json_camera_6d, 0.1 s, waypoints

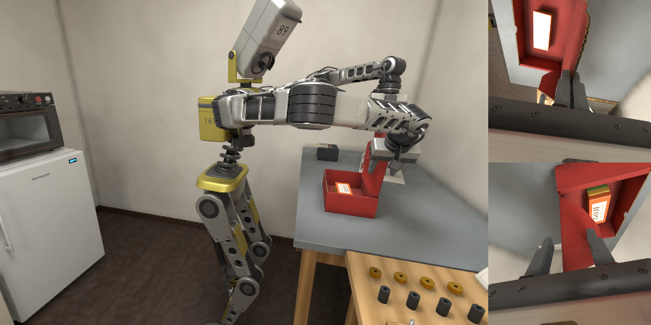R 427 24 721, 13 60 79, -97 -10 24, 51. L 481 -114 812, -7 98 17, 96 11 -25, 2. Base. Camera 418, 2 -95 -32
{"right": {"position": [0.427, 0.024, 0.721], "rotation": [-0.219, 0.797, -0.563, -0.966, -0.097, 0.238], "gripper": 0.051}, "left": {"position": [0.481, -0.114, 0.812], "rotation": [0.260, -0.144, 0.955, 0.963, 0.108, -0.246], "gripper": 0.002}, "base": [0.000, 0.000, 0.000]}

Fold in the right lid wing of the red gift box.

{"right": {"position": [0.443, 0.018, 0.738], "rotation": [-0.211, 0.841, -0.498, -0.965, -0.099, 0.241], "gripper": 0.019}, "left": {"position": [0.480, -0.114, 0.811], "rotation": [0.252, -0.136, 0.958, 0.966, 0.101, -0.240], "gripper": 0.000}, "base": [0.000, 0.000, 0.000]}
